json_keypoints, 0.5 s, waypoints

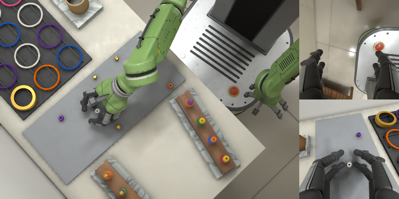R 559 -188 815, 58 -26 -77, -40 -92 0, 23, tips 18 -20 147, 18 19 147, -18 19 147, -18 -19 147. L 140 239 393, -2 20 -98, 0 -98 -20, 126, tips 18 74 147, 18 -74 147, -18 -74 147, -18 74 147. Base. Camera 589 38 2146, -11 -9 -99, -59 81 0
{"right": {"points": [489.1, -156.4, 906.9, 567.8, -168.0, 814.5, 550.5, -207.1, 814.6], "thumb": [18.4, -19.5, 146.8], "index": [18.4, 19.3, 146.7], "middle": [-18.4, 19.0, 146.6], "ring": [-18.4, -19.2, 146.5]}, "left": {"points": [141.8, 214.9, 510.2, 139.7, 167.9, 377.8, 139.6, 310.9, 407.7], "thumb": [18.4, 74.0, 146.6], "index": [18.4, -74.1, 146.5], "middle": [-18.4, -74.1, 146.5], "ring": [-18.4, 74.1, 146.5]}, "base": [0.0, 0.0, 0.000]}

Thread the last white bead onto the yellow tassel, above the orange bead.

{"right": {"points": [489.0, -156.7, 907.1, 564.9, -174.6, 814.8, 553.2, -201.1, 814.9], "thumb": [18.4, -10.9, 146.8], "index": [18.4, 12.3, 146.7], "middle": [-18.4, 12.0, 146.6], "ring": [-18.4, -12.2, 146.5]}, "left": {"points": [142.3, 214.3, 510.8, 140.1, 167.4, 378.4, 140.0, 310.4, 408.3]}, "base": [-0.1, 0.3, 0.000]}
